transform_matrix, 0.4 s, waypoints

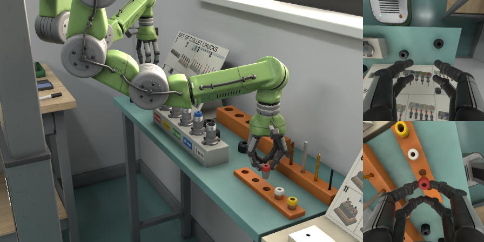R 469 -340 82, 1 0 -100, -93 38 -1, 17, tips 18 -15 146, 18 18 146, -18 5 145, -18 -5 145. L 442 422 188, 1 0 -100, 0 100 0, 42, tips 18 29 146, 18 -29 147, -18 -29 146, -18 29 146. Base. Camera -199 -1179 655, 41 83 -39, 89 -45 -1
right matrix: -0.375 -0.927 0.009 0.469 -0.927 0.375 -0.003 -0.340 0.000 -0.009 -1.000 0.082; gripper: 0.017; thumb: 0.018 -0.015 0.146; index: 0.018 0.018 0.146; middle: -0.018 0.005 0.145; ring: -0.018 -0.005 0.145
left matrix: -1.000 -0.004 0.008 0.442 -0.004 1.000 -0.002 0.422 -0.008 -0.002 -1.000 0.188; gripper: 0.042; thumb: 0.018 0.029 0.146; index: 0.018 -0.029 0.147; middle: -0.018 -0.029 0.146; ring: -0.018 0.029 0.146
base: 0.000 0.000 0.000

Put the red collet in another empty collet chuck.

right matrix: -0.375 -0.927 0.003 0.482 -0.927 0.375 -0.001 -0.188 0.000 -0.003 -1.000 0.134; gripper: 0.004; thumb: 0.018 -0.002 0.140; index: 0.018 -0.001 0.138; middle: -0.018 -0.012 0.136; ring: -0.018 0.012 0.136
left matrix: -1.000 -0.004 0.009 0.441 -0.004 1.000 -0.004 0.423 -0.009 -0.004 -1.000 0.187; thumb: 0.019 0.030 0.147; middle: -0.018 -0.028 0.146
